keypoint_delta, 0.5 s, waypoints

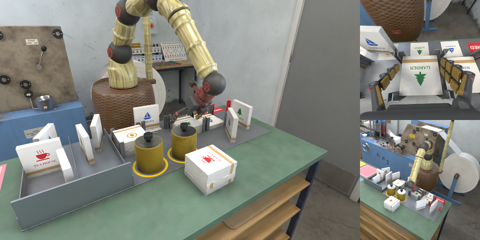R 24 395 849, -35 74 57, 85 0 53, 118. Base. Camera 456, 0 43 90, 100 -1 0

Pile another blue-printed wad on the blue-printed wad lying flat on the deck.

R404434488492497511526495508 B500500500
